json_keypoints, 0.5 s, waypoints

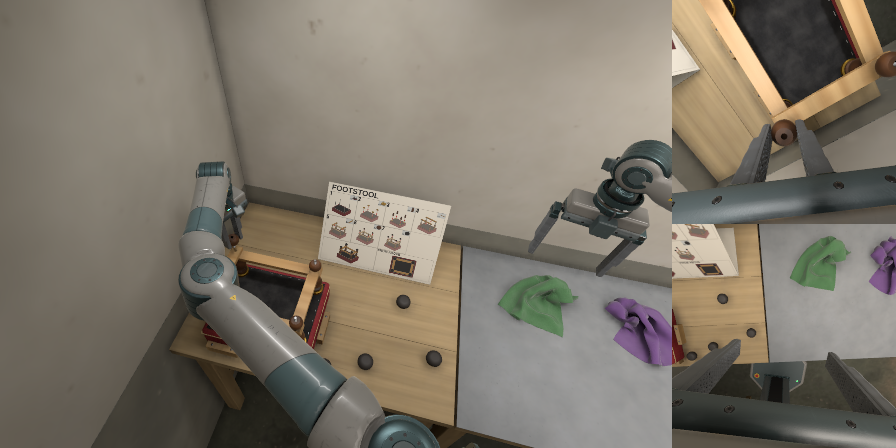R 602 31 516, 0 0 -100, 0 -100 0, 128. L 467 856 266, 0 0 -100, -98 19 0, 36. Base. Camera -44 301 1176, 59 25 -76, 42 -91 3
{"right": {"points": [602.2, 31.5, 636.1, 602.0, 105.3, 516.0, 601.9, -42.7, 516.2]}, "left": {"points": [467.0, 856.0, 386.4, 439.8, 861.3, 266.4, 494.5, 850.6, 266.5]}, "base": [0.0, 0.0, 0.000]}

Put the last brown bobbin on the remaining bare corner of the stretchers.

{"right": {"points": [602.7, 31.6, 635.9, 602.6, 105.5, 515.9, 602.5, -42.5, 516.0]}, "left": {"points": [466.2, 856.4, 381.6, 456.5, 858.2, 261.6, 476.1, 854.3, 261.6]}, "base": [-0.1, 0.2, 0.000]}
